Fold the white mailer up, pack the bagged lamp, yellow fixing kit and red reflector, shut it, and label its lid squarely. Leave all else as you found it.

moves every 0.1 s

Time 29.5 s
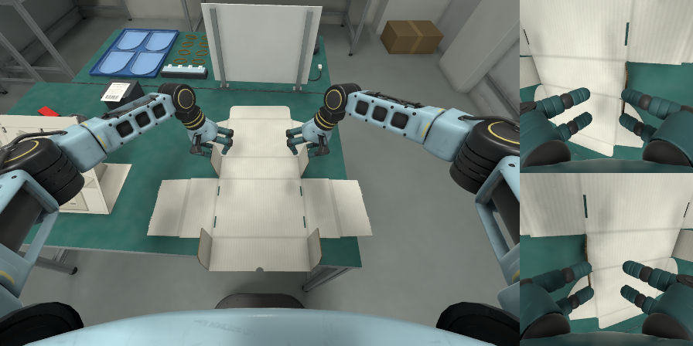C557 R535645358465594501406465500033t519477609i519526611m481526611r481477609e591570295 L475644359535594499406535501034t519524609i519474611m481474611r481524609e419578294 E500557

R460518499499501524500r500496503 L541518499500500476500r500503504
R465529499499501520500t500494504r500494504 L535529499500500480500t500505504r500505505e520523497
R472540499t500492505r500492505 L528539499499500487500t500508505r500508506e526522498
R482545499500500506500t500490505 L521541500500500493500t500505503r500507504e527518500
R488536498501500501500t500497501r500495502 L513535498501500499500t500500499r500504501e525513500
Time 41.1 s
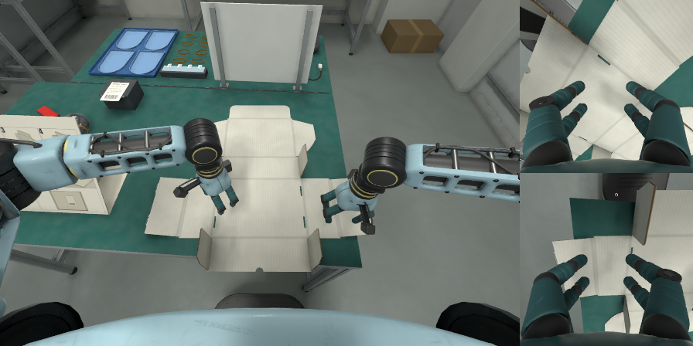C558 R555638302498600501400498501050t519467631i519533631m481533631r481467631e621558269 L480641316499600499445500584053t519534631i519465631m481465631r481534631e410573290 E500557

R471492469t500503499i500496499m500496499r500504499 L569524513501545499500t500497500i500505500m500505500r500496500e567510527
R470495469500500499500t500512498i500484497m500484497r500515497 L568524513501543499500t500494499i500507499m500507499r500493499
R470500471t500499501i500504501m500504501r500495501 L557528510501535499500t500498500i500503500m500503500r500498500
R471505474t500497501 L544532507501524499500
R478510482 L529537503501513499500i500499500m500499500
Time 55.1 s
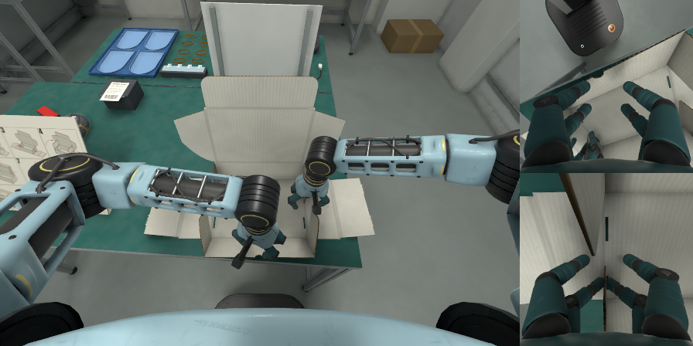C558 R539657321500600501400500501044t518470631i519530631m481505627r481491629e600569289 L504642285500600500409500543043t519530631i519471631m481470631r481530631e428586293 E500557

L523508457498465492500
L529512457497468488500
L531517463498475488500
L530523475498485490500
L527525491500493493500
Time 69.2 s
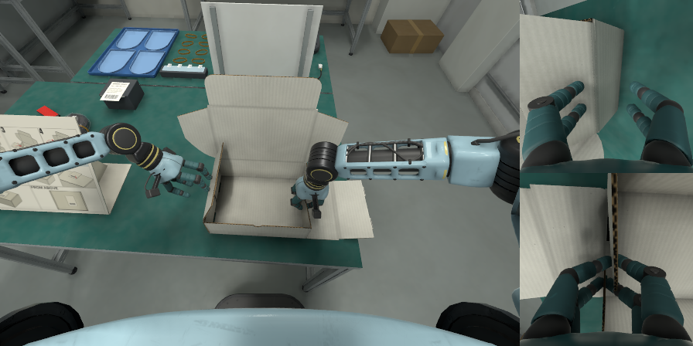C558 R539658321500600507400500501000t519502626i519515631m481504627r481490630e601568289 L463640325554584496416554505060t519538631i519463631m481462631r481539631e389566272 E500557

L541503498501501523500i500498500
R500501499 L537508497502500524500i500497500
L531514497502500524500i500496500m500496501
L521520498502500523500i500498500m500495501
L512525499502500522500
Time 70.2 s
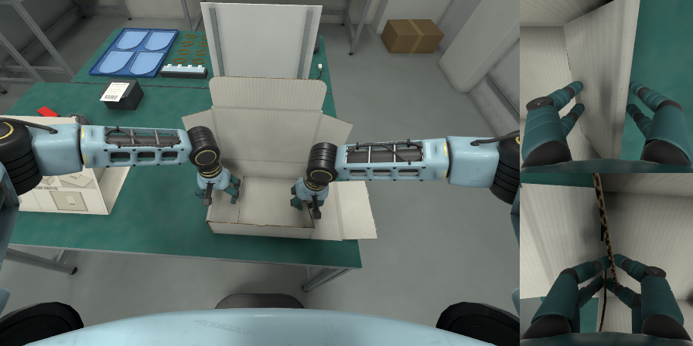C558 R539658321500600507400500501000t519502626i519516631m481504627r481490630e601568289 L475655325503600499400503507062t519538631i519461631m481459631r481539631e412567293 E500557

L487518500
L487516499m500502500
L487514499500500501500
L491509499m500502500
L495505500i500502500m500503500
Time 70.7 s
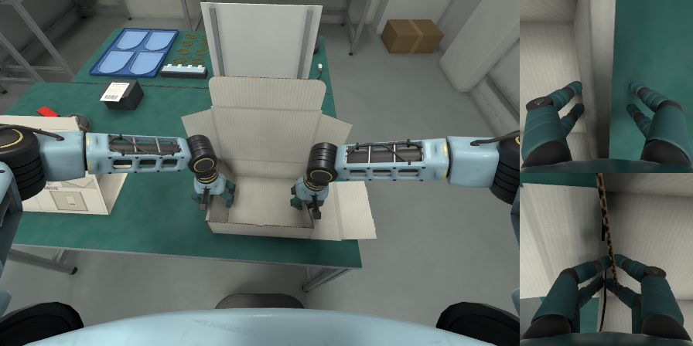C558 R539658321500600507400500501000t518502626i519516631m481504627r481490630e601568289 L471661325500600499400500507062t519538631i519460631m481459631r481539631e412569292 E500557

hold
Li500503501m500503500
Lm500503500
L499500499m500503500
L500500500t500488500i500501500m500500499r500488500
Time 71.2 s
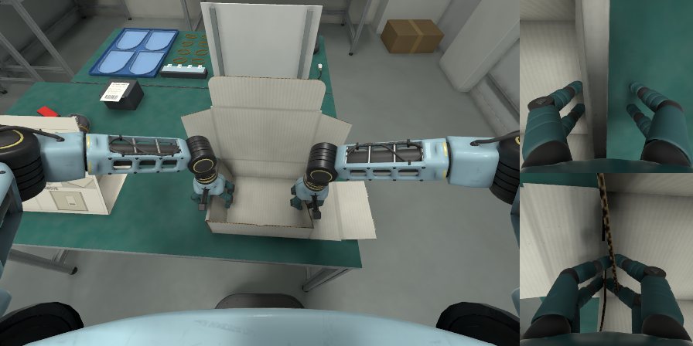C558 R539658321500600507400500501000t518502626i519516632m481504627r481490630e601568289 L470662325500600499400500507061t519538631i519461632m481461631r481539631e412569292 E500557

L502501501500501502500i500500499m500499500
L505501503500502503500t500488500r500488500
L507502504501502503500t500493500i500500499r500488500
L506501503501502502500t500496498i500510499m500511499r500493498
L504501502t500490496i500524497m500525496r500483494
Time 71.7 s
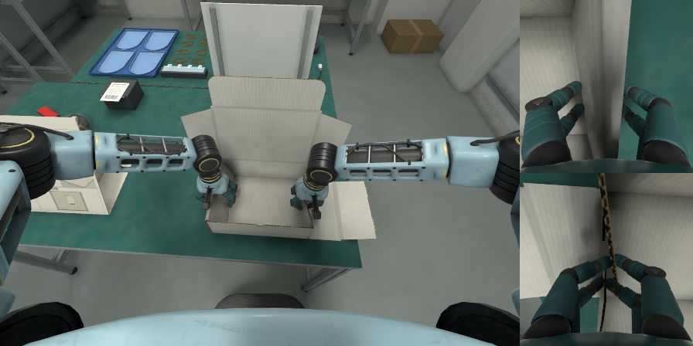C558 R539658321500600507400500501000t518502626i519516632m481504627r481490630e601568289 L472662326497600500400497509046t519523631i519461631m481461631r481522631e415570294 E500557

Lt500483493i500537491m500537490r500474488
L500500500500500501500t500483493i500534489m500534489r500474487
Li500525491m500525491
L500499499t500490496i500520493m500520493
Li500513495m500513495r500482491
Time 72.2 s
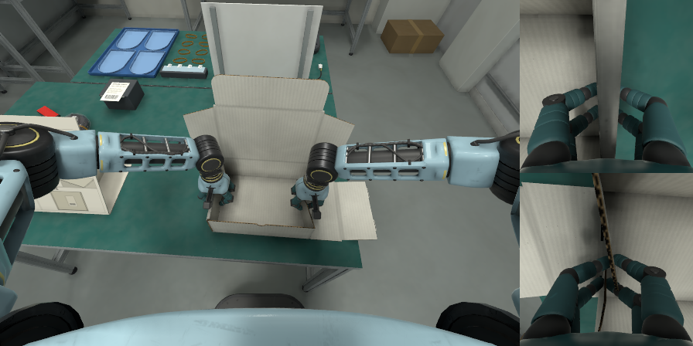C558 R539658321500600507400500501000t519502626i519516632m481504627r481490630e601568289 L472663327496600500400496509005t519509625i519488626m481488626r481509625e416570294 E500557

L500499499t500486496i500517493m500517493r500477489
L499499499
L499499499i500517492m500517492r500477488
Li500519490m500519490
hold
hold
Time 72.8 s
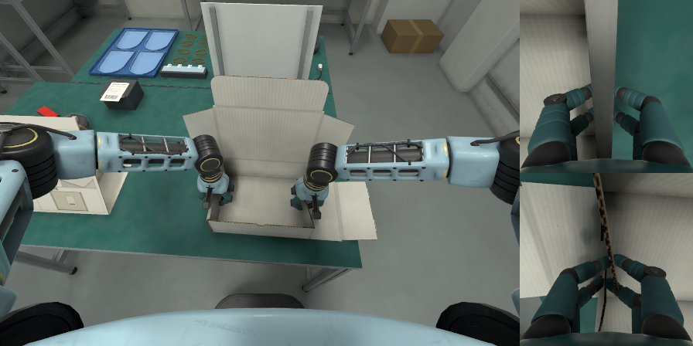C558 R539658321500600507400500501000t519502626i519516632m481504627r481490630e601568289 L472662327496600500400496509004t519506626i519487628m481487628r481507627e416570294 E500557

L500499499500500503500t500491496i500517492m500517492r500482490
L500499499501500505500t500495498i500510496m500510496r500488494
L500500499501500505500t500498499i500505498m500505498r500492496
Lt500499500i500502499m500502499r500495498
L499503499t500501501i500499500m500499500r500497499
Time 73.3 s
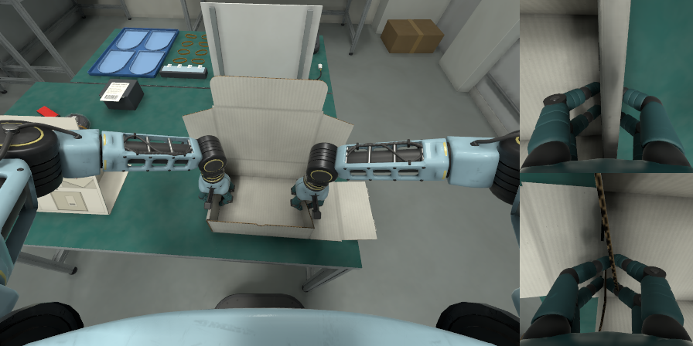C558 R539658321500600507400500501000t519502626i519516632m481504627r481490630e601568289 L472663327492600500401492509006t519508627i519486628m481486628r481508627e417570295 E500557

L499506499t500501501i500498501m500498501r500498500
L499508499t500501501i500497501m500498501
L500510499t500498501i500503500m500503500r500496500
L500510499i500503500m500503500r500497500
L500510499
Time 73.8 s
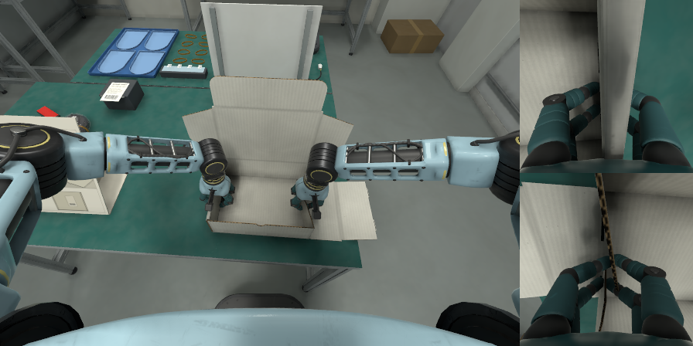C558 R539658321500600507400500501000t518502626i519516632m481504627r481490630e601568289 L471665327491600500401491509007t519508629i519485629m481485629r481508629e418571295 E500557

L500511499t500498500r500496499
L499512499r500496499
L499513499r500496499
L498513499
Li500500501m500500501
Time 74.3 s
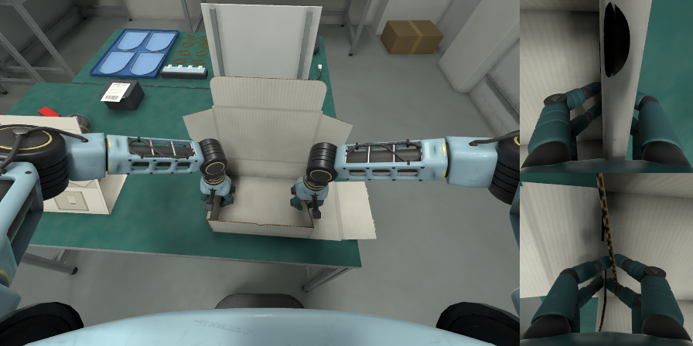C557 R539658322500600507400500501000t518502626i519516632m481504627r481490630e601568290 L472666328492600501401492509006t519509630i519486628m481487628r481509630e418572296 E500557

Lr500496498
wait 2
Rt500498501i500493498m500498499r500506498 L498511499
Rt500501500i500501500m500501500r500501500 L498509499
Rt500498500i500502500m500502500r500498500 L498507499
R499498500t500497500i500505500m500503500r500496500 L498505499
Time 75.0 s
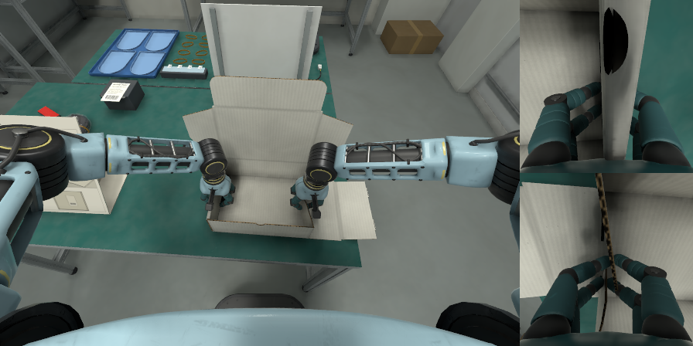C557 R539658322500600507400500501001t518500627i519517632m481506628r481489630e601568290 L472665328493600501401493509006t519509630i519486628m481487628r481510629e418572296 E500557

R500487500t500485502i500510500m500511501r500488500
R500473500t500473504i500521500m500526503r500476501 L498505499
R500462500t500471504i500521499m500528503r500476501
R503459499500501500500t500476502i500513499
R518462498498503505500m500512501
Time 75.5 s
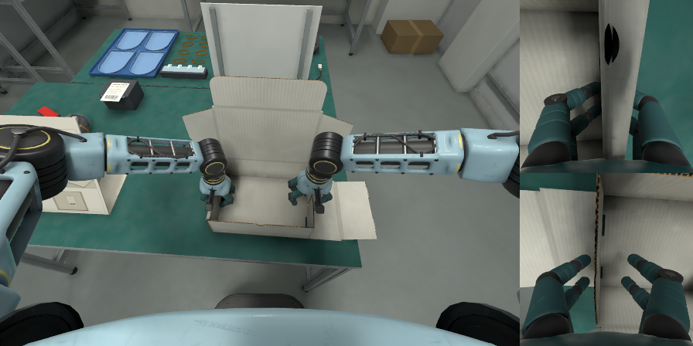C558 R539648321500600507400500501054t518468631i519538631m481533631r481465631e603564288 L472665327492600501401492509007t519509630i519486629m481486628r481509629e418572295 E500557

R536467497496505511500t500493500i500501500m500506500 Lt500498499
R549476496495506516500
R553485496495505520500
R549495496497503522500
R545503496499502523500
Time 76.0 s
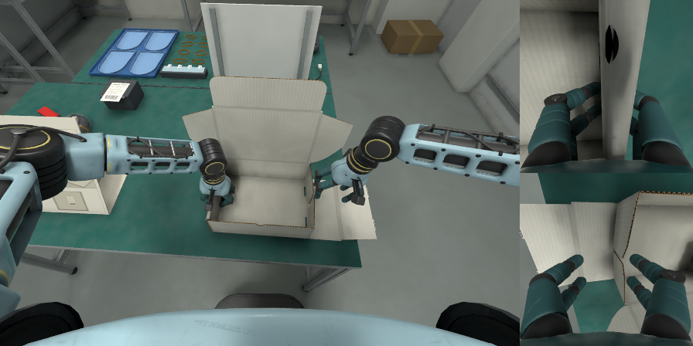C557 R555639319479598502403479508062t518461631i519539631m481539631r481461631e621560270 L471665328492600501401492509007t519509630i519486629m481486628r481509629e418572295 E500557

R541506496501501524500
R541508497502501524500
R540508497502500524500
R540509497502500524500
R539509497502500523500
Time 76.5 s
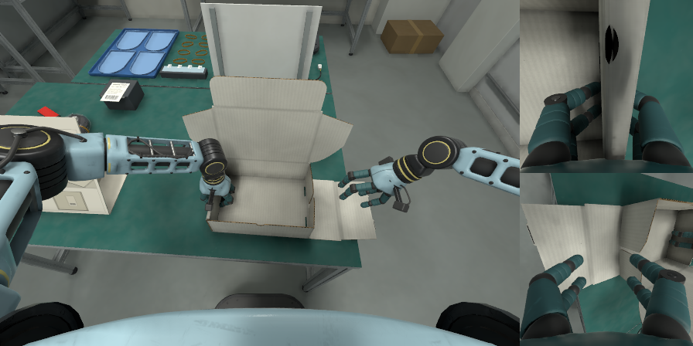C557 R571642318448585504415448508062t518461631i519539631m481539631r481461631e628561253 L471665328492600501401492509007t519509630i519486629m481486628r481509629e418572295 E500557

R538511498503501521500
R533517498503501515500
R528524498
R523530498501500503500
R520531498
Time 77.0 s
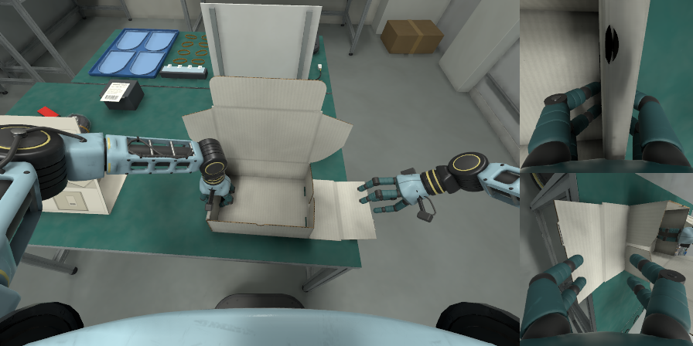C557 R584649317432573507427432507062t518461631i519539631m481539631r481461631e628564252 L471665328492600501401492509007t519509630i519486629m481486628r481509629e418572295 E500557

R514523498
hold
hold
hold
hold
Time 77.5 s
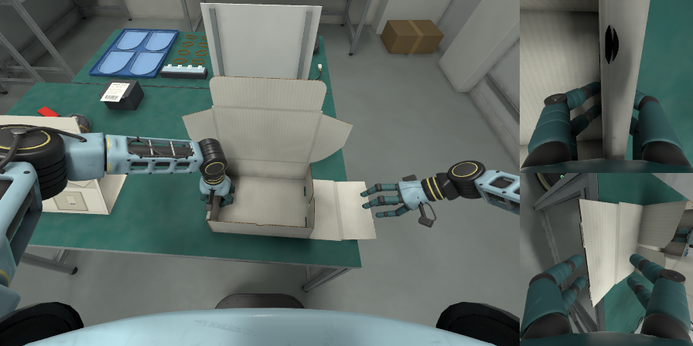C557 R588655317432573506427432507062t518461631i519539631m481539631r481461631e627567253 L471665328492600501401492509007t519509630i519486629m481486628r481509629e418572295 E500557

hold
hold
hold
R499499500
R498498500
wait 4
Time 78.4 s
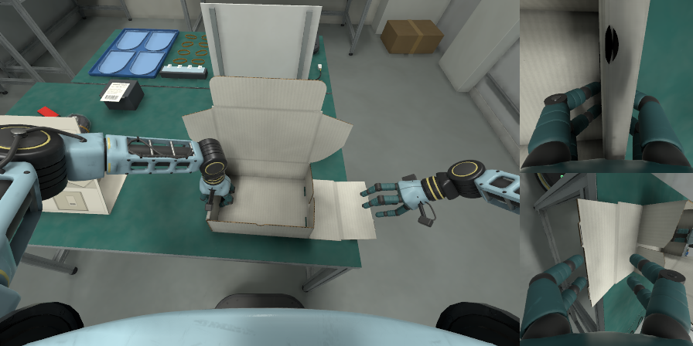C557 R587654317432573506427432507062t518461631i519539631m481539631r481461631e627567253 L471665328492600501401492509007t519509630i519486629m481486628r481509629e418572295 E500557

R500507501500500503500e497503508
R500513502500500505500 Le504500502
R494514503501500506500
R487510503501500505500
R479505502501500504500
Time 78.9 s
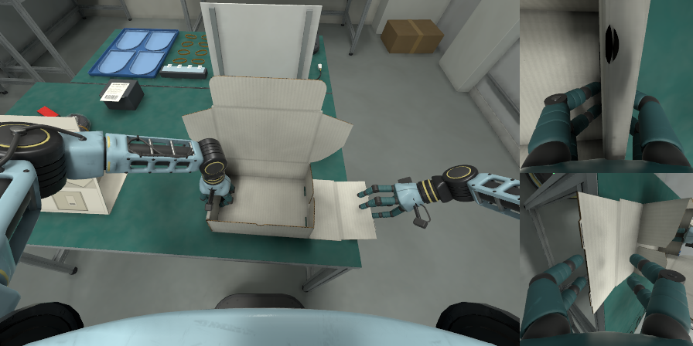C558 R585658318428569507432427506062t518461631i519539631m481539631r481461631e626569257 L471665327492600501401492509007t519509630i519486629m481486628r481509629e418571296 E500557

R475501502500500503500
R473498502500500502500 Lr500497499
R474496502
R477490501
R480483501500500498500 Lr500496499
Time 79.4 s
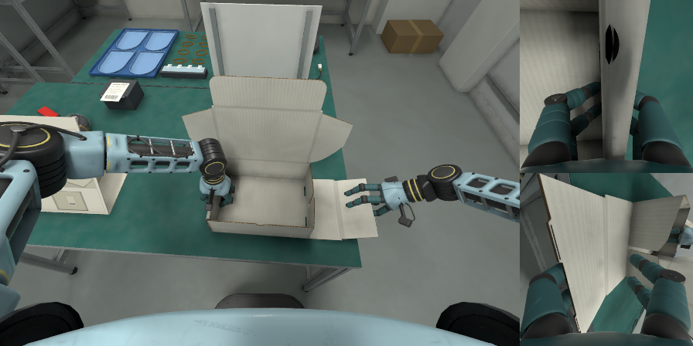C557 R576657318426567507433426506062t518461631i519539631m481539631r481461631e625570258 L471665328492600501401492509007t519509630i519486629m481486628r481509630e418571296 E500557

R483476501500500495500
R483471501499500492500
R480467501499500489500
R477464502499500486500
R472463502499500484500
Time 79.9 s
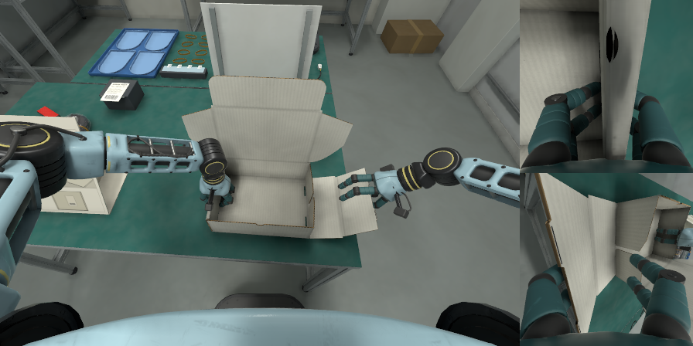C557 R568645319436577506424436507063t518460631i519539631m481539631r481460631e627564255 L471665328492600501401492509007t519509630i519486629m481486628r481509630e418571296 E500557

R468463503499500483500r500501500 Lt500498499
R462465503499500483500e495487517
R458467504499500484500t500502500r500502500e490487527
R453472504498500485500e485487536
R450477504498500485500 Lr500496498
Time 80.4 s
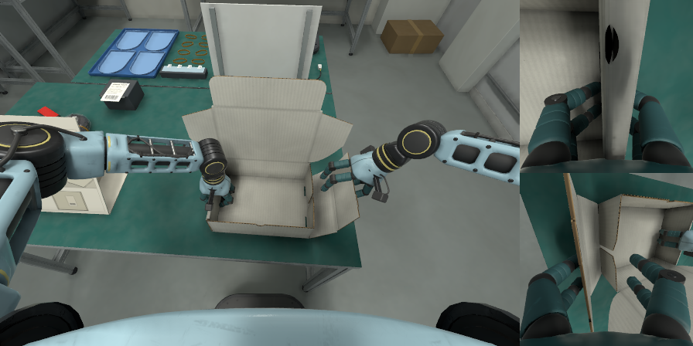C557 R554632320455589504411455508062t518461631i519539631m481539631r481461631e625558262 L471665328492600501401492509007t519509630i519486629m481486628r481509630e418571296 E500557

R448482504499500486500r500502500
R448486504499500488500
R448491504500500490500t501502500
R450496504500500491500
R454500503500500493500
